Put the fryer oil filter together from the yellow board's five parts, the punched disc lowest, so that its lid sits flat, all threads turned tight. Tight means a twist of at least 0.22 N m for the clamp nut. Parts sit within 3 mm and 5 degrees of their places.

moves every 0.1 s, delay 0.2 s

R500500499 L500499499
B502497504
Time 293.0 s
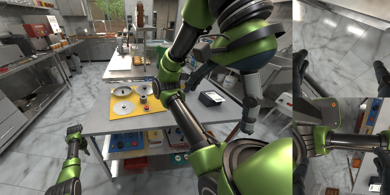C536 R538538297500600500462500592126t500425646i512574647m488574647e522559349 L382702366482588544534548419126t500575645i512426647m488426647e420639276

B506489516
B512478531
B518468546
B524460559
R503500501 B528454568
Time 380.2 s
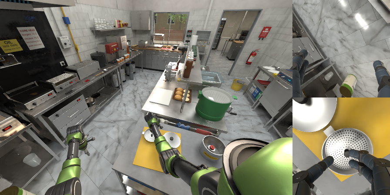C536 R519713407501600499432500427029t500476646i512523646m488522646e531645312 L382701366482588544534548419126t500575645i512426647m488426647e420639275

hold
hold
hold
hold
hold
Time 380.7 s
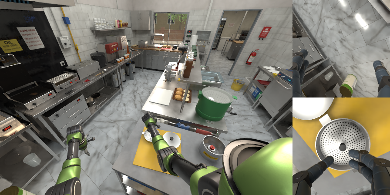C536 R515713409500600500436500423029t500476646i512523646m488522646e529645313 L382701366482588544534548419126t500575645i512426647m488426647e420639275

R501500499
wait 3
R501505498
R501512497
R500524497
R500532497
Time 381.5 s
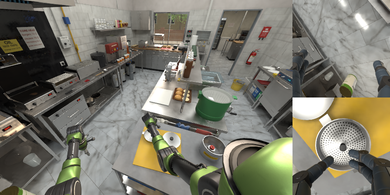C536 R515714409500600500436500423029t500476646i512523646m488522646e530644313 L382701366482588544534548419126t500575645i512426647m488426647e420639275

R500534497
R500531497t500504500i500496500m500497500
R500525498t500505500m500496500
R500519498t500505500i500495500
R500513498t500505500i500496500m500496500
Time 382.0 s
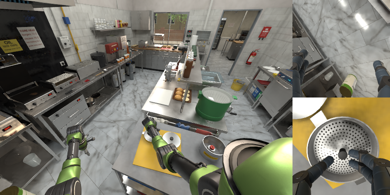C536 R515726408500600500436500424026t500478646i512521646m488521646e528641317 L382701366482588544534548419126t500575645i512426647m488426647e420639275

Rt500505500i500496500m500496500
Rt500505500i500496500m500496500
R501499498t500505500i500496500m500496500
Rt500505500i500495500m500496500
Rt500500499i500501500m500496500
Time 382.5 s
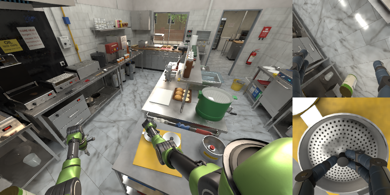C536 R515731408500600500436500423013t500486646i512516646m488515646e528639319 L382701366482588544534548419126t500575645i512426647m488426647e420639275

Rt500502499i500499499m500501500
Rt500511495i500492497m500494497
Rt500519491i500485494m500488494
Rt500519491i500485494m500487494
Rt500517492i500485494m500487495
hold
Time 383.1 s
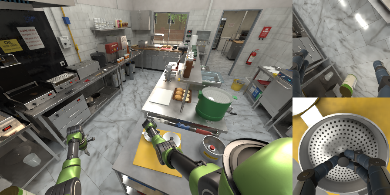C536 R515731408500600500436500423006t500490644i512514646m488512645e528640318 L382701366482588544534548419126t500575645i512426647m488426647e420639275

hold
hold
R500497498
R500496497
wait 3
R500498499
hold
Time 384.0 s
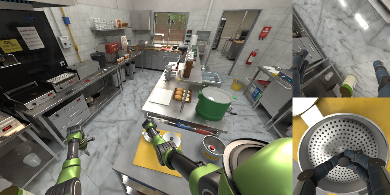C536 R515731408500600500436500423006t500490644i512514646m488512646e528640318 L382701366482588544534548419126t500575645i512426647m488426647e420639275

R500493499
R500484498
R502469498
R505452497
R515444493500501501500i500484493m500486494
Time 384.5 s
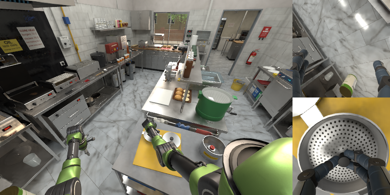C536 R515727408500600500436501423006t500490644i512514646m488512646e529642315 L382702365482588544534548419126t500575645i512426647m488426647e420639275

R531446488499502501500t500519490i500482492m500484493
R547457483499504501500t500521489i500480491m500482492
R560470480499505500500t500522488i500479491
R566480478499505500500
R569485478499506500500
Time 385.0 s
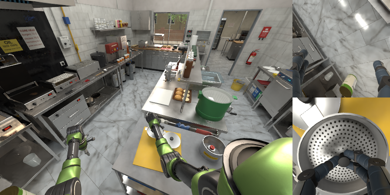C536 R528708404499600500433500426006t500490644i512513646m488512645e536650306 L382701366482588544534548419126t500575645i512426647m488426647e420639275

R569486477499506501500
R570486477499506501500
R570486477499505500500
R570487476499505500500
R569486477500505500500
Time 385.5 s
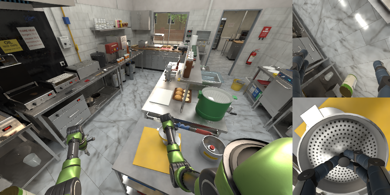C536 R555703395498600499428498431006t500490644i512513646m488512645e545655297 L382701366482588544534548419126t500575645i512426647m488426647e420639275

R569487476500506500500
R569487477500506500500
R569488477499506500500
R569489477499506500500
R570491478499506500500
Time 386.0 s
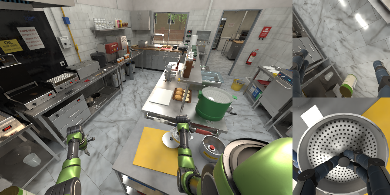C536 R583699386497600499422497437006t500490644i512513646m488512645e553657292 L382701366482588544534548419126t500575645i512426647m488426647e420639275

R570493477499505500500
R570495477500505500500
R570497477500505500500
R570498477500506500500
R570498478499506500500
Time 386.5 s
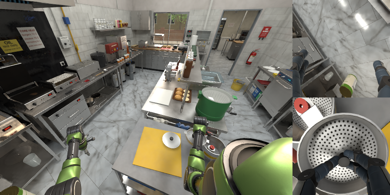C536 R611697378496600498418496443006t500490644i512513646m488512645e562656292 L382701366482588544534548419126t500575645i512426647m488426647e420639275

R569498478499506500500
R561498480500505500500
R549498483500504500500
R533498488
hold
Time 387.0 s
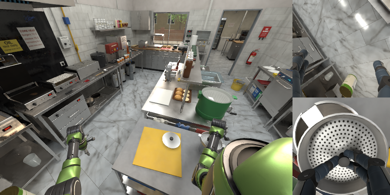C536 R637697370495600497414495449006t500490644i512513646m488512645e572653294 L382701366482588544534548419126t500575645i512426647m488426647e419639275

R507498496
hold
Rt500521489i500479490m500481491
hold
hold
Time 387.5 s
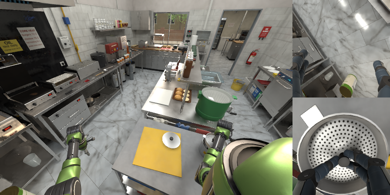C536 R641697368496600497414495450006t500490644i512513646m488512645e575652294 L382701366482588544534548419126t500575645i512426647m488426647e419639275

hold
hold
R498499499
hold
hold
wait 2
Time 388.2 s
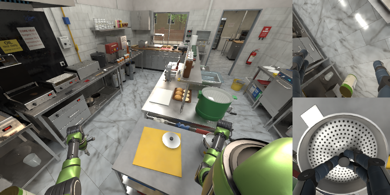C536 R641697368496600497414495450006t500490644i512513646m488512645e574652294 L382701366482588544534548419126t500575645i512426647m488426647e419639275

R500501499
R500505499499501499500
R500511499
R499516499
R499521499
R499523499
R499521499
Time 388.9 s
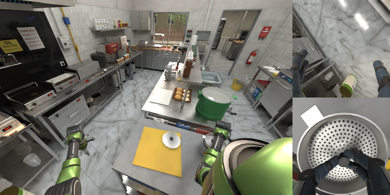C536 R641701369496600496413495451006t500490644i512513646m488512645e574652294 L382701366482588544534548419126t500575645i512426647m488426647e419639275

R500517498
R500510498
hold
hold
hold
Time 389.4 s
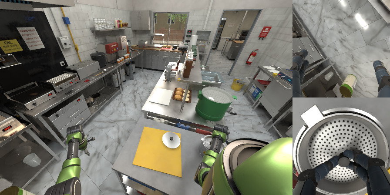C536 R641709369496600496413495451006t500490644i512513646m488512645e574652294 L382701366482588544534548419126t500575645i512426647m488426647e419639275

Rt500516493i500483493m500486494
R499498499t500505498i500494498m500495498
Rt500499500i500501500m500501500
Rt500498500i500502500m500502500
Rt500497500i500503500m500503500
R499497499t500497500i500504500m500504500
R499489498t500486500i500512499m500514500
R499479499t500485501i500513500m500515501
R495462500i500509500m500510500
